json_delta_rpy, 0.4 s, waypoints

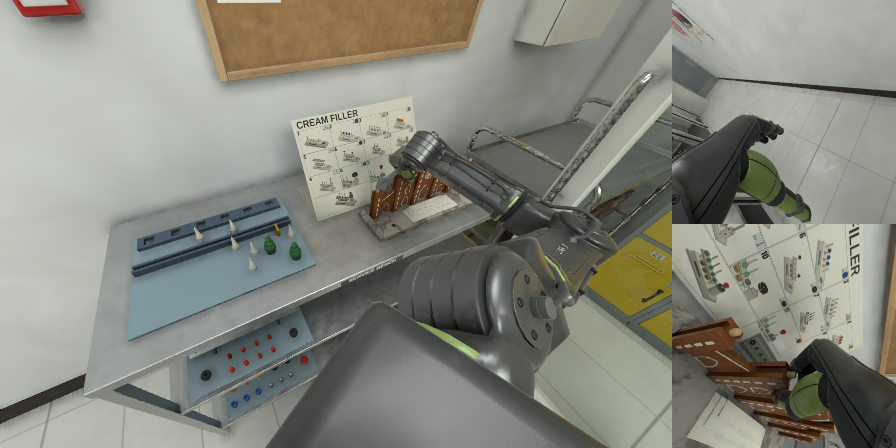R 277 -680 128, -21 -50 -84, 90 -44 4, 0, tips 15 35 124, 16 54 126, 6 45 63, -10 43 56, -22 42 51. L 269 482 256, 1 1 -100, -85 -53 -1, 96, tips 15 12 123, 21 -106 124, 4 -106 125, -13 -107 122, -28 -104 102. Base. Head -52 46. Camera 69 -64 565, 43 -55 -72, -79 -61 0

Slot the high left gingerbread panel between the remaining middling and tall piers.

{"right": {"position": {"x": 0.2, "y": -0.3, "z": 0.1}, "rotation": {"roll": 0.0, "pitch": -0.1, "yaw": 0.0}, "grip": 0.10, "thumb": {"thumb_x": -0.1, "thumb_y": -8.6, "thumb_z": 0.0}, "index": {"index_x": -0.2, "index_y": 10.3, "index_z": -0.3}, "middle": {"middle_x": 0.0, "middle_y": -0.5, "middle_z": 2.4}, "ring": {"ring_x": -0.1, "ring_y": -0.8, "ring_z": 1.9}, "little": {"little_x": 0.7, "little_y": -0.9, "little_z": 0.8}}, "left": {"position": {"x": 0.9, "y": 0.5, "z": -0.3}, "rotation": {"roll": -0.1, "pitch": 0.0, "yaw": 0.0}}, "base": {"forward": -0.3, "left": 0.4, "turn_left": 0.0}}
